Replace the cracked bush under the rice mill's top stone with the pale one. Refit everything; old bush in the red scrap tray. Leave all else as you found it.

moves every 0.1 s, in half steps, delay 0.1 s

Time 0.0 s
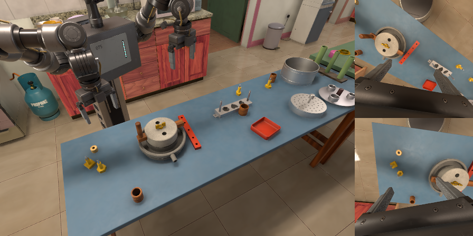C542 R421627397500600500568500573110e359550391 L500601448500600500568500573110e478536510

hold
R500494500 L500494500
R500480500e500482500 L500480500e498482500
R500464502e500464500 L500464500e500464500
R500452502e500454502 L500452502e498456500
R498450502e500456502 L500450502e494458498
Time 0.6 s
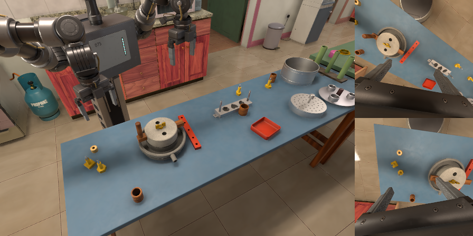C542 R421619397500600500568500573110e359543392 L500592448500600500568500573110e477530510

R500454500e500456502 L500454500e496458500
R500468500e500462498 L498468500e506462502
R500484500e502476496 L500484500e512474505
hold
hold
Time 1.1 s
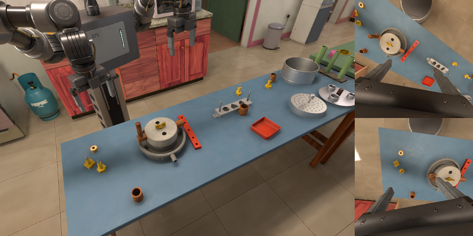C542 R421613397500600500568500573110e359535391 L500587448500600500568500573110e478522510

hold
hold
hold
B500500506
B500500518
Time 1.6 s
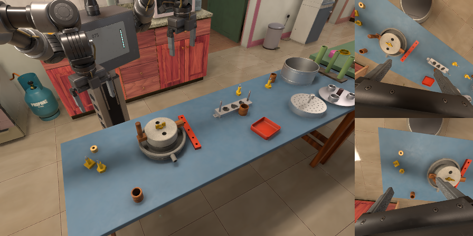C542 R421613397500600500568500573110e360536391 L500586448500600500568500574110e478522511

B500500533
R506498502 L506500504 B500500546
L506500506 B500500557
B500500565
R502500504 B500500570
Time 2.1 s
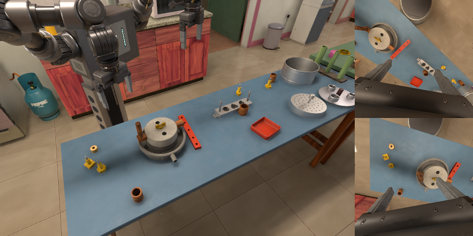C542 R448613408500600500551500586110e385536390 L514587475500600500551500586110e479522528

L498498502 B500500573
B500500571
B500500567
B500500559
B500500548
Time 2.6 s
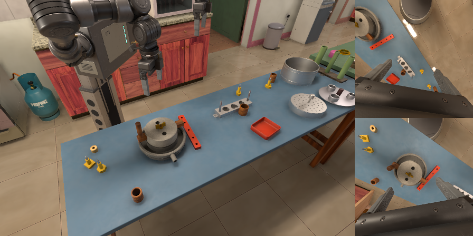C542 R474613427500600500530500595110e421536395 L523586507500600500530500595110e476522554

B500500536
R496500496 L496500496 B500500523
L498500494 B501500509
R496500496 B510500501
R498500496 B524500499
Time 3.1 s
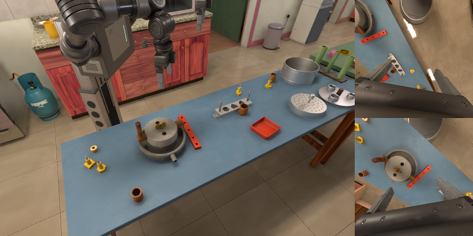C542 R482613433500600500523500597110e432536398 L524586517500600500522500597110e475522560

B538500499
B549500499
B556500500
B556500500
B551500500
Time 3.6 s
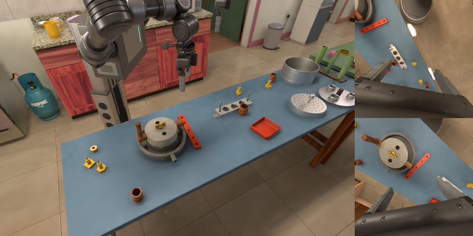C542 R509613427499600500523500597110e457536392 L552587511499600500522500597110e501522554

B541500500
B528500500
B512500500
B502500496
B499500488
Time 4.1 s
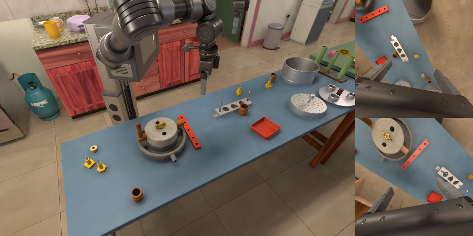C542 R521613424499600500523500597110e470536389 L564587507499600500523500597110e513522550

B499500478
R500500496 L500500494 B499500469
B500500461
R500502496 B500500453
B500500446
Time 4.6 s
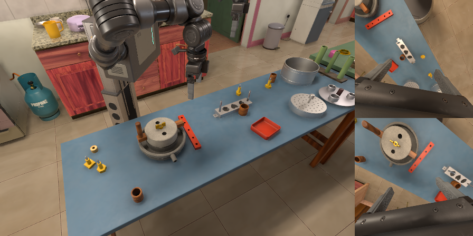C542 R508613412500600500535500594110e453536384 L561587490500600500535500594110e516522539

B500500438
R496498500 L494498500 B500500434
R498500498 L498500498 B500500429
B500500426
B500500421
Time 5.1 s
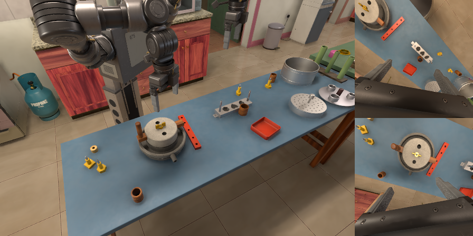C542 R473613392500600500560500580110e417536380 L547587451500600500560500580110e518522514

B500500419
B500500418
L498498500 B500500419
B500500421
B500500423
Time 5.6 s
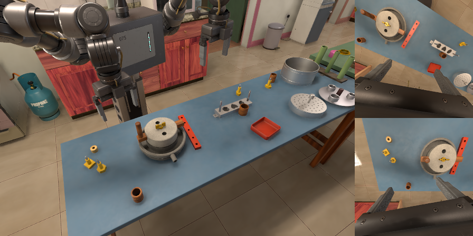C542 R436613382500600500580500560110e375536388 L523586419500600500580500561110e512522484

B500500426
B500500431
B500500436
B500500442
L502500502 B500500451
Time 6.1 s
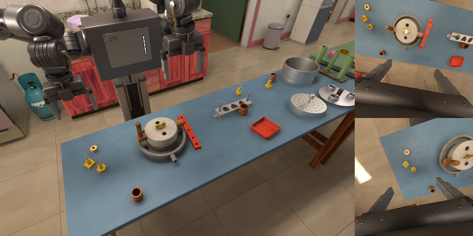C542 R401613383500600500593500538110e343536404 L494586397500600500592500538110e500522462

L504500502 B500500458
B500500466
R504500500 B500500474
R504500500 B500500483
L504500502
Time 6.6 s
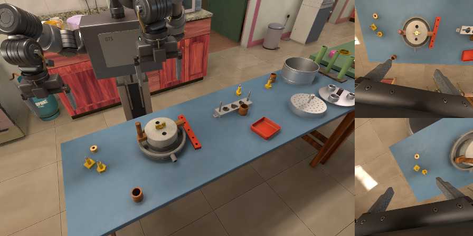C542 R385613387500600500596500526110e330536414 L479586389500600500596500527110e493522454

R504498500
hold
hold
hold
hold
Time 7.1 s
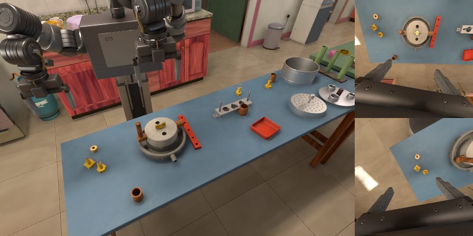C542 R386613387500600500596500526110e331536414 L480586389500600500596500527110e494522454

hold
hold
L502500500
hold
L500500502500502500460
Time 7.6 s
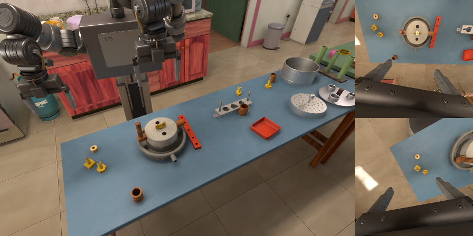C542 R386613387500600500596500526110e331536414 L480587389500600500596500527110e493522454

L498508506500514500460
L495520512500530500460
L495536522500552500500
L492550532500572500500
L492558536500584500500
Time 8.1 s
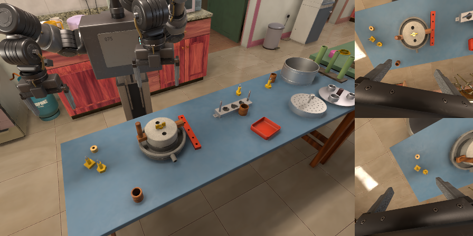C542 R386613387500600500596500526110e331536414 L478596395501600500598499481093e501521455

L490560538500590502466e539498512
L488562537500590502500e529498511
L488560537500588500500
L490560536500590500500
L490562534500590500500
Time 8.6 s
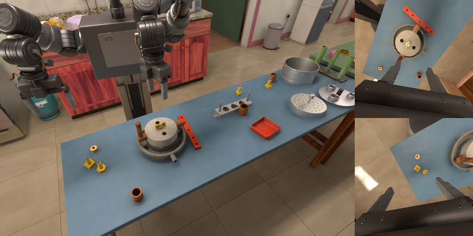C542 R385613387500600500596500526110e331536414 L476611403500600500557500418066e509522457

L492568532500590500500
L493568528500590500500e515524479
L493568524502592500500e511526475
L495570520502592500500e511534471
L495570516500592500500e510538468
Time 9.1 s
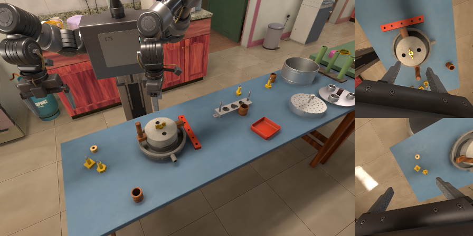C542 R386613387500600500596500526110e331536414 L474632411500600501466501406066e512528451

L497570514500590500500e510542468
L498568510500586500500e510546466
L498562506500578500500
L500548502500560500500e505536476
L500536502500540500500e513536481
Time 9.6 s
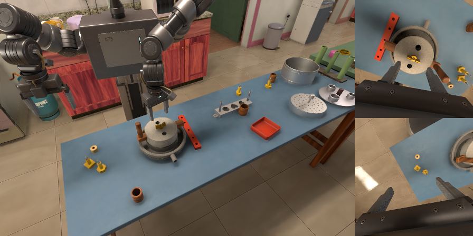C542 R386613387500600500596500526110e331536414 L473648413500600501414501450066e514540443

L500526502500520500500e513528485
L500518500e504516490
L500510500
L500504500498500500500
hold
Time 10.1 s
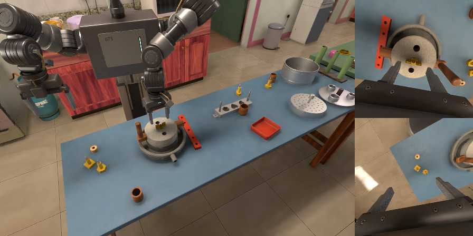C542 R386613387500600500596500526110e331536414 L473652413500600500411500454066e515544440

hold
hold
L502516500
L502534500
L502540500
L500536500
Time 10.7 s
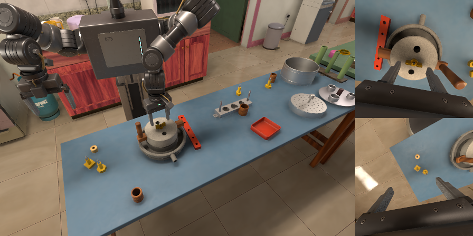C542 R386613387500600500596500526110e331536414 L473657413500600500411500454066e515549438

L500526500
L500518500
Le508512496
L500502502
hold
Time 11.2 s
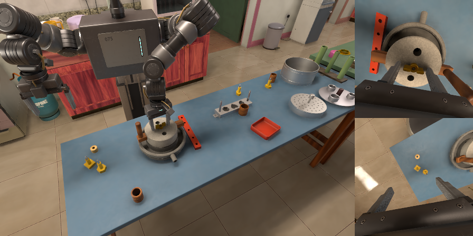C542 R386613387500600500596500526110e331536414 L473662413500600500411500454066e516553436

L500500500500500500460
L500498500500500500460
L500498500500500500460
L500500500500500500460
L500500500500500500490
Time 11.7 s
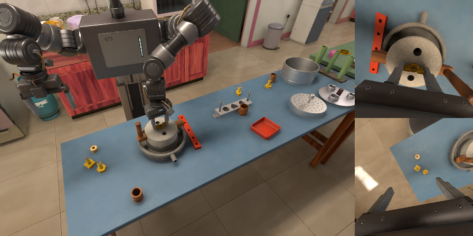C542 R386613387500600500596500526110e331536414 L474662413500600500411500454048e516553436

L500500500500500500490
L500500500500496500490
L500500500500480500500
L500500500500460500500
L500500500500442500500
L500500500500432500500
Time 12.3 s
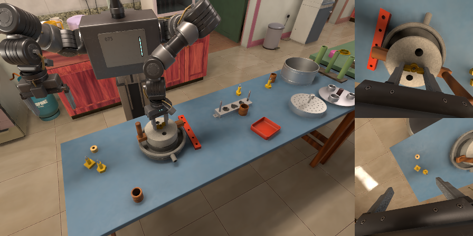C542 R386613387500600500596500526110e331536414 L474662413500600500426500433048e517554436

L500500500500440502500e506504500
L500500500500456502517
L500500500500476500500
hold
hold
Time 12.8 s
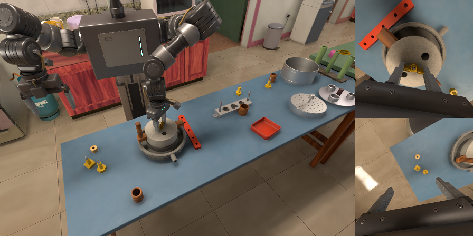C542 R386613387500600500596500526110e331536414 L473661413501600500452500412055e518555436

hold
hold
L498498502
L488494509
L479492519
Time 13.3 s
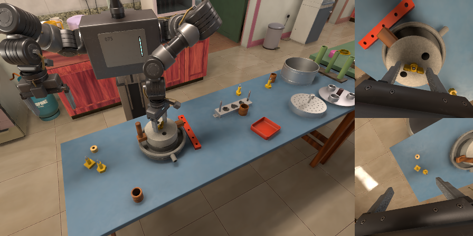C542 R386613387500600500596500526110e331536414 L472661414500600500452500412065e517554436

L491490530
L510492531500502500500
L530496503500516502500
L541498476500530502500
L551500473500534500500
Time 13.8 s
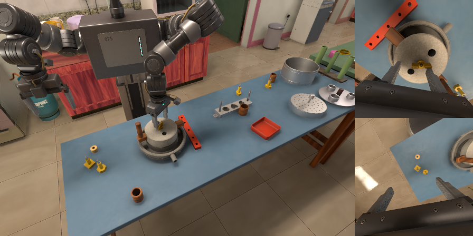C542 R386613387500600500596500526110e331536414 L476659416499600500442500418065e521553438

L557500487500536498500
L550500510500538500500
L537498528500536500500e543506520
L520498537500536498500e533506514
L502500538500538500500e512500507
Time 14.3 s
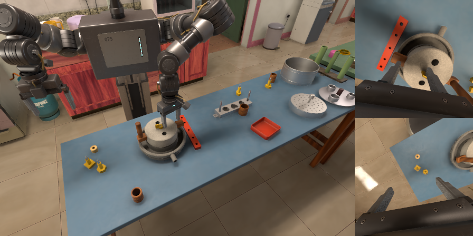C542 R386613387500600500596500526110e331536414 L487659419500600500418500443065e531554443

L479500525500536500500
L463498512500536500500
L456498492502538500500
L459500472500538500500
L470500454500536500500
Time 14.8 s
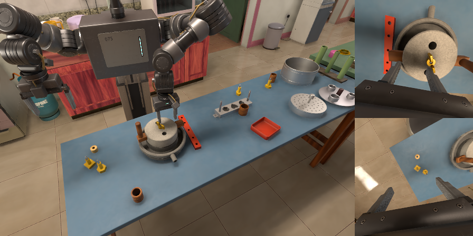C542 R386613387500600500596500526110e331536414 L479659420500600500403500475065e525553440

L487500443500536500500
L505500442500536502500
L525500449500536502500
L540500464498536500500
L547500482498536500500e530506509
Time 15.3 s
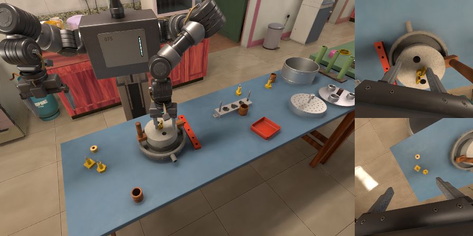C542 R385613387500600500596500526110e331536414 L481659407500600501400500510065e522554438

L544498502498536500500e535506514
L533500520500536500500
L514500531500538498500
L494498536500538498500
L470498531500538500500
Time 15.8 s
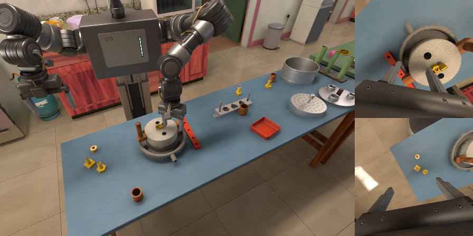C542 R386613387500600500596500526110e331536414 L487659412500600500411500546065e528553441

L455498518500536500500
L448500499500536500500
L445500481500538500500
L456500462500538500500
L469498448500536502500
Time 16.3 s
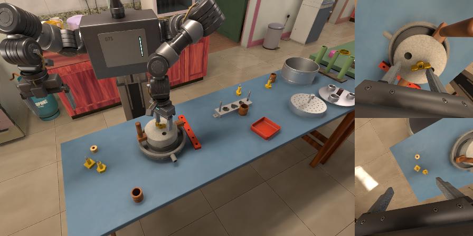C542 R386613387500600500596500526110e331536414 L475659409501600500431500572065e517553437

L489498445500536502500
L510500450500536500500
L526500465500536500500e508514496
L535500482500536500500
L536500504498536500500e536506510
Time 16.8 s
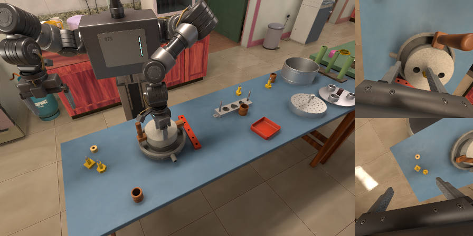C542 R385613387500600500596500526110e331536414 L478659399500600501462499593065e516555435

L529500521498536500500e537504512
L512500539500536500500
L494498544500536500500
L480498535500532500500
L475500525500522500500
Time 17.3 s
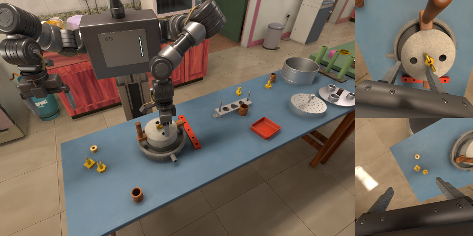C542 R386613387500600500596500526110e331536414 L479659407500600500491500600065e521554438

L483504527500512500500
L493506530
L489506523502500500500
L481508513
L482506505
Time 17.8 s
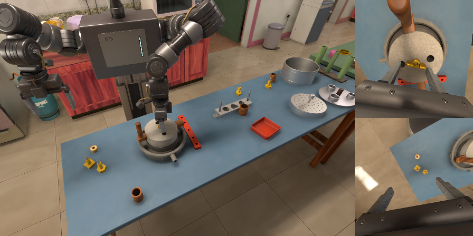C542 R386613387500600500596500526110e331536414 L475660413500600500496500600065e519554437

L488504501
hold
L500500500
hold
hold
